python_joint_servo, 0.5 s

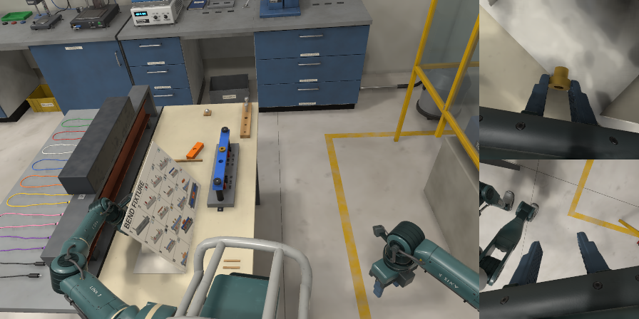R joints 132 71 -116 125 -71 94 13, 339 -291 214, -2 0 -100, 64 -77 -2, 50. L joints 90 68 -111 55 -53 59 -73, 524 548 45, 34 -28 -90, -73 -68 -7, 28. Torso joints 400. Base. Camera -161 -89 1099, 71 22 -67, 22 -97 -9
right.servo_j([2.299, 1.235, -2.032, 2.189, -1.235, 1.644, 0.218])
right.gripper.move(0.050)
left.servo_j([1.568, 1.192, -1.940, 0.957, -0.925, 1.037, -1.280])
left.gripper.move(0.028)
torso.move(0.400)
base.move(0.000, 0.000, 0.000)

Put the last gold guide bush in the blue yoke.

left.servo_j([1.609, 1.223, -1.934, 0.995, -1.065, 1.093, -1.545])
left.gripper.move(0.000)
